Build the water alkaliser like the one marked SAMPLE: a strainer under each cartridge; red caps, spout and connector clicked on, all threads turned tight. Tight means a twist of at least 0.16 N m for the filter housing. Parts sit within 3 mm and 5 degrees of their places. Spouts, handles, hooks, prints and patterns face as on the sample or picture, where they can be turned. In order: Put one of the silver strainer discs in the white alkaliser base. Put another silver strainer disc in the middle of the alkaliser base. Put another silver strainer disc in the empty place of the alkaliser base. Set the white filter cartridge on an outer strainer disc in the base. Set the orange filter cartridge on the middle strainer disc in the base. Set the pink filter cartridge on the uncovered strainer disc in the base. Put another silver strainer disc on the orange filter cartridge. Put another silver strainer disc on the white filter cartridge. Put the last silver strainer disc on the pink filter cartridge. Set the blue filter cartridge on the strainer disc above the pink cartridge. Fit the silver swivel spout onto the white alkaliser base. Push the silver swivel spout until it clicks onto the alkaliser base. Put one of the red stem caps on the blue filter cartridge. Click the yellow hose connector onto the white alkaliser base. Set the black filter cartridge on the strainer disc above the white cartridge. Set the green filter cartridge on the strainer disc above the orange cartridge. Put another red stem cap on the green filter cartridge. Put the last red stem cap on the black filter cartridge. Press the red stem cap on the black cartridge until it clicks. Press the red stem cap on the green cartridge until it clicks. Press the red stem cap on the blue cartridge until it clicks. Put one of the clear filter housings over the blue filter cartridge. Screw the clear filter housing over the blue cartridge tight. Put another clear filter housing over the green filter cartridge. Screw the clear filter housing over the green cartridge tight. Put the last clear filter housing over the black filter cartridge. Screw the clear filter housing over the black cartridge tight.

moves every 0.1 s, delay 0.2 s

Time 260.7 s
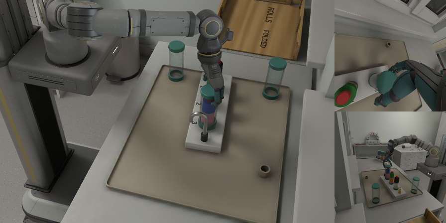C544 R533695473482592535542539418068t513499605i520580606m505580605e450635469

R501507501500458499500t500505500i500496500m500499500
R500504501500476500500i500496500m500501500
Ri499500500m500499500
R500502500t500510500i499497500m500494500
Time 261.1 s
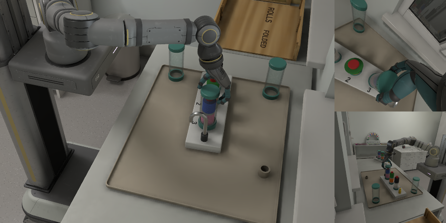C544 R533697473464592513587539468057t513504605i520574605m505574605e448640466

Rt500517499i499493500m500491499
R500501500501500500500t500519499i500491500m500491499
Rt500519498i500490500m500490499
Rt500519498
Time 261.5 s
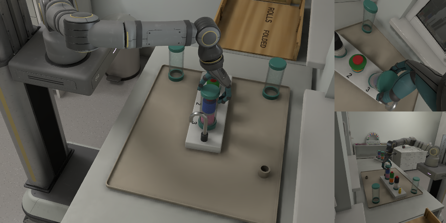C544 R533698473463592511588539473055t513506605i520574605m505573605e448641466

R500501500500503501500
R500501499500513501500i499491500
R499501499500527501500
R498501498500546501500e502491504
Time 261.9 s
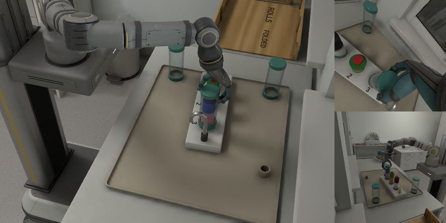C544 R533698473463592512588539472054t513506604i520573605m505573605e448640466

R498502497500560501500
R497502497501569501500
R497502498501573501500
R496502499501574501500
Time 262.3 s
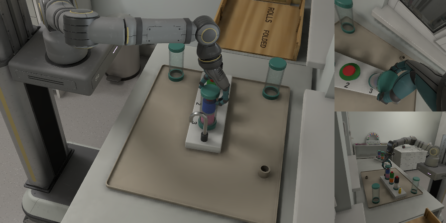C544 R533698473471592525570539440054t512506604i520573605m505573605e449638467

R496502500500574501500
R496502500500574501500
R496502501501574501500e516503510
R496502502501575501500
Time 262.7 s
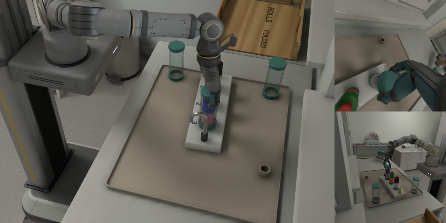C544 R533698473503592539495539408054t512506604i520573605m505573605e453633472

R497502503501575501500t503519499
R498502503501574501500
R499501504501574500500
R499502504501574500500
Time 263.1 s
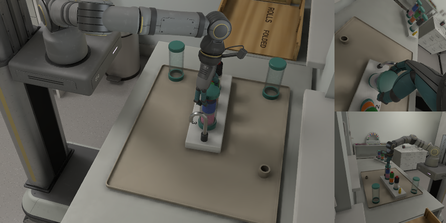C544 R533698473530592524428539442054t512506604i520573605m505573605e459635475

R500502504500574500500
R501502504500574500500
R502502503500574500500
R503502503500574500500
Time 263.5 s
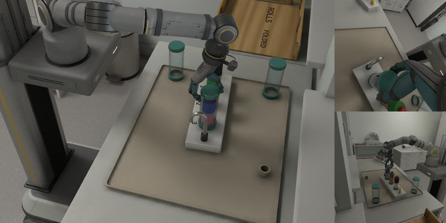C544 R533698473539592498408539504054t513506605i520573605m505573605e461636477

R503502502500574500500
R504502501500574500500e492499494
R504501501500574500500
R504501500500575500500
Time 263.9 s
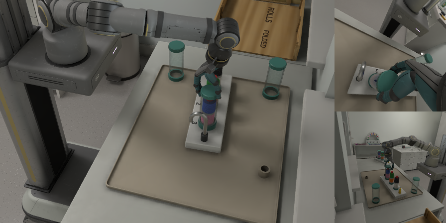C544 R533698474522592468448539576054t514506605i520573605m505573605e461636477

R504502499500575500500
R503502499500575500500t500519498
R503502498500574500500
R503502497500574500500
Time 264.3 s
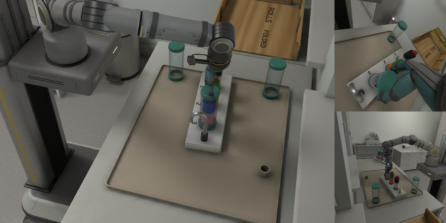C544 R533698474495592461512539591054t514506605i520573605m505573605e459634475

R502502497500572500500t501515499i499494500m500493499
R502501497500564500500t501505500i500498500m500498500
R501501497499552500500t501500500i500501500m500501500
R500501498500533501500t501499500i500501500
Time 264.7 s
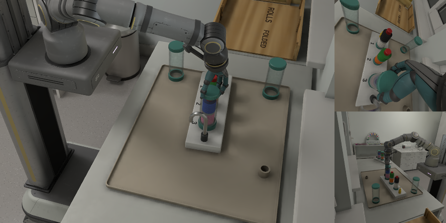C544 R533698474466592481580538546055t512506605i520573606m505573605e454625477

Rt501499500i500502500m500502500
R500501499500506500500t501498500i500503500m500503500
Rt501495500i500506500m500506500
Rt500494500m500506500
